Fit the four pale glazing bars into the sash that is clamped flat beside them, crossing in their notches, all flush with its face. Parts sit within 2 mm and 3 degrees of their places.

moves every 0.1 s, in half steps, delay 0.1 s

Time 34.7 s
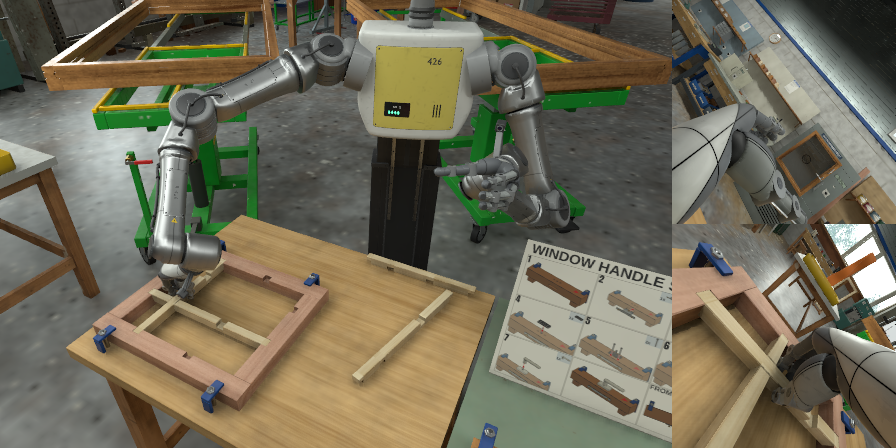C534 R402698464506596526408495539016t517539636i529573637m508571638r489577631e414597509 L553593423410484460458514590103t509510633i525388635m506387635r489387631e638662509

R512452499498496500500t500500499i500501500m500501500r500502500
R522434496498488498500t500499500i500501500m500501500
R541432494494478497500t499497500i500502499m500502499r500504500
R555444491492470497500t499493500i498503499m500504499r500506500
R563468490492466495500t498490499i497503499m499504498r500509500
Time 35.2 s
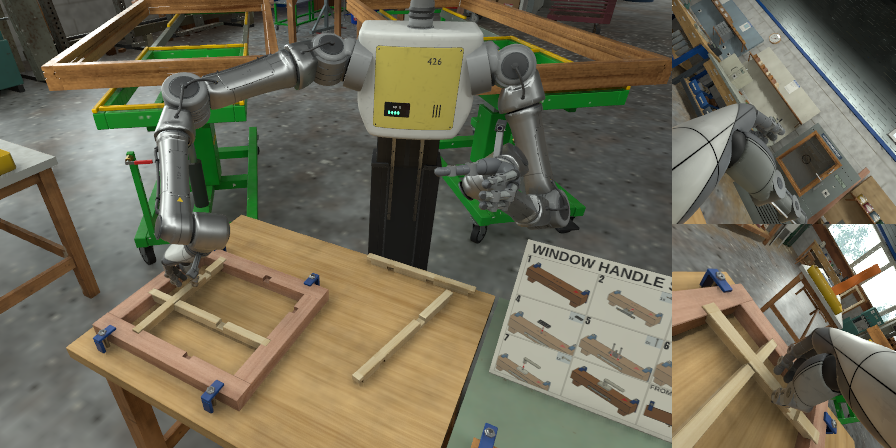C534 R408685463504597524404497529022t516538636i529577637m508575638r489581631e411588512 L553593423410484460458514590103t509510633i525388635m506387635r489387631e638662509

R567486488492464495500t498489499i497503499m499505498r500510500
R567496488492462495500t499491499m499504499r500508500
R568498486492462497500i499500499m499502499r500504500
R567498488492462497500i499498500m500499500r500501500
R569498488492462497500i500497500m500498500r500499500
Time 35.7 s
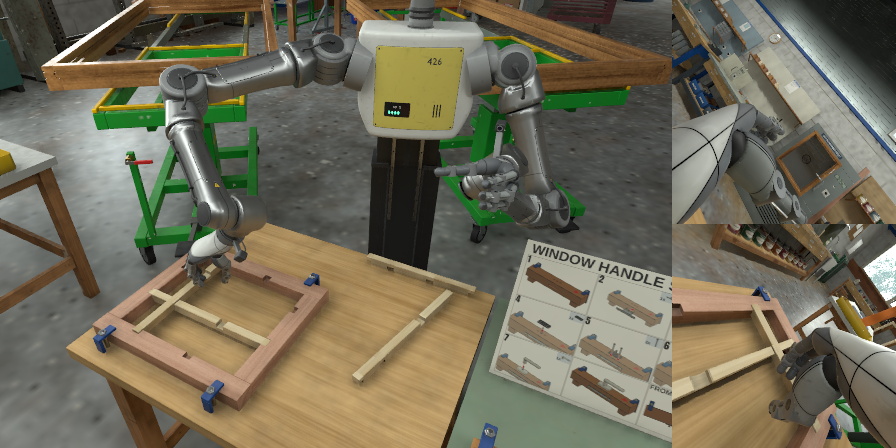C534 R425683460500598518400501496039t514525634i525580636m506581635r489592631e410584512 L553593423410484460458514590103t509510633i525388635m506387635r489387631e638662509

R569498488494462497500i500497500m500497500r500498500
R569498488494462499500m500497500r500497500
R570498486492460499500r500497500
R568496486492460499500r500497500
R567498488494462499500r500497500
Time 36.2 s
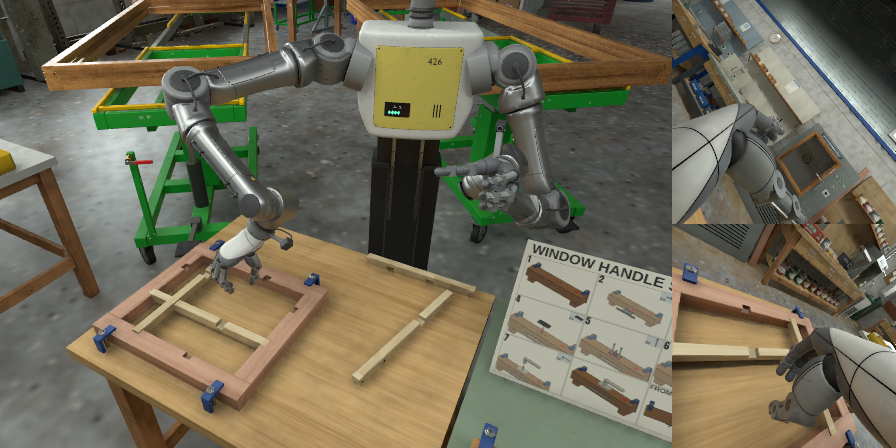C534 R442683456497599511408501461036t514525634i525577636m507577636r489589631e412584508 L553593423410484460458514590103t509510633i525388635m506387635r489387631e638662509

R567498488494462501500r500497500
R567498488494462501500r500497500
R569498488496462502500r500497500
R567498488496462502500r500497500
R567498488496462504500r500497500
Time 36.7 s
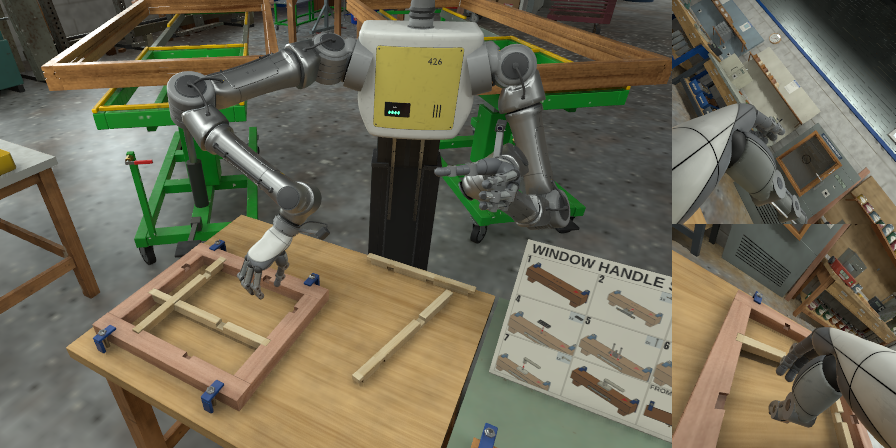C534 R459683453493600505427498432036t514525634i525577636m507577636r489584631e417585502 L553593423410484460458514590103t509510633i525388635m506387635r489387631e638662509

R567498488496462504500r500497500
R569498488496460504500r500497500
R567498488496460504500r500497500
R567498488495462506500r500497500
R567498488497462506500
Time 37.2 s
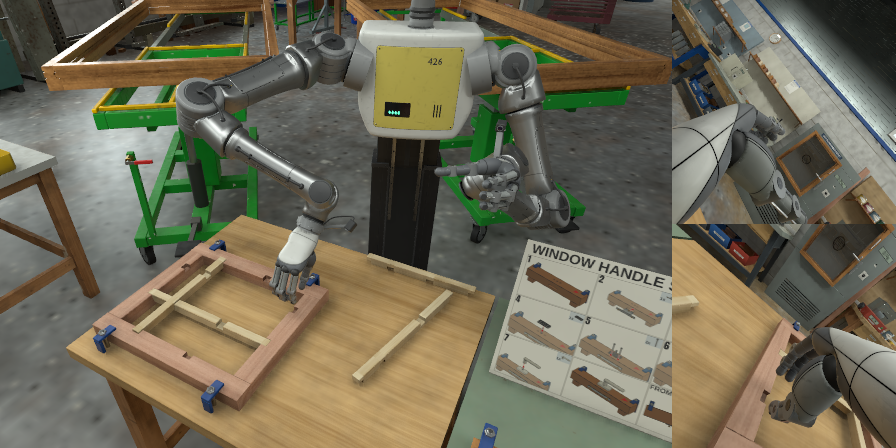C534 R475682450489599499452493413036t514525634i525577636m507577636r489580631e423587495 L554593423410484460458514590103t509510633i525388635m506387635r489387631e638662509

R567498488497462506500r500498500
R567498488497462506500
R567498488497462506500
R567498488499462506500
R567500488499462508500
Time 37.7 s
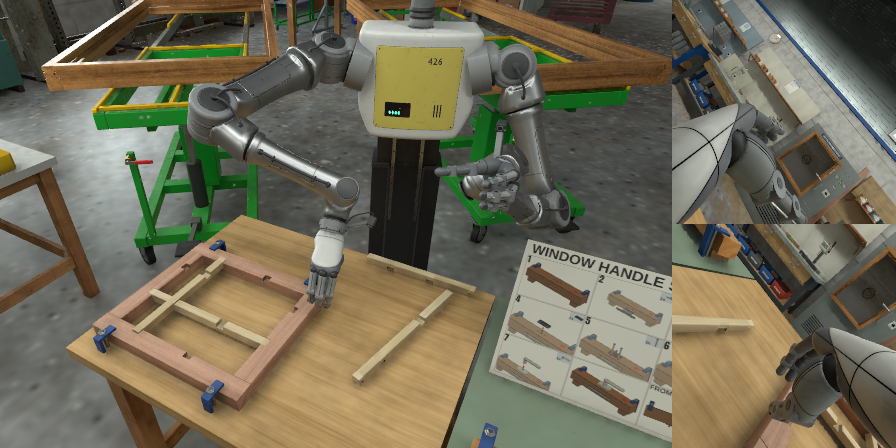C534 R492682446485598492484489402036t514525634i525577636m507577636r489577631e431588487 L554593423410484460458514590103t509510633i525388635m506387635r489387631e638662509

R567498488499462508500
R567498488499462508500e541486466
R565498488499462508500
R567498488499462510500
R567498488501462510500
